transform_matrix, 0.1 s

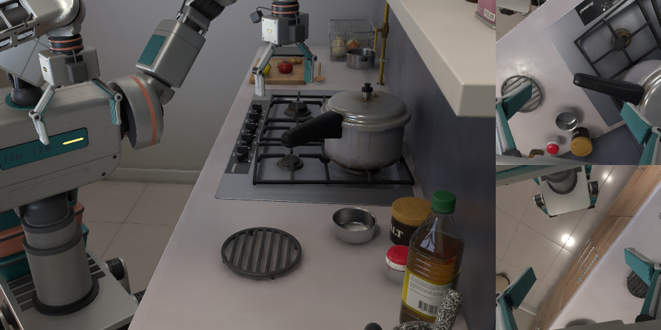R 346 39 1183, -2 0 -100, 0 100 0, 144. L 447 518 1198, 1 0 -100, 0 100 0, 144. Camera 1373 -286 1605, -72 53 -45, 60 80 -3
right matrix: -1.000 0.000 -0.020 0.346 0.000 1.000 0.003 0.039 0.020 0.003 -1.000 1.183; gripper: 0.144
left matrix: -1.000 -0.001 0.006 0.447 -0.001 1.000 -0.001 0.518 -0.006 -0.001 -1.000 1.198; gripper: 0.144

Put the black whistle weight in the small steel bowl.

right matrix: -1.000 0.001 -0.028 0.347 0.001 1.000 0.002 0.038 0.028 0.002 -1.000 1.181
left matrix: -1.000 0.017 -0.002 0.449 0.017 1.000 0.007 0.520 0.002 0.007 -1.000 1.196
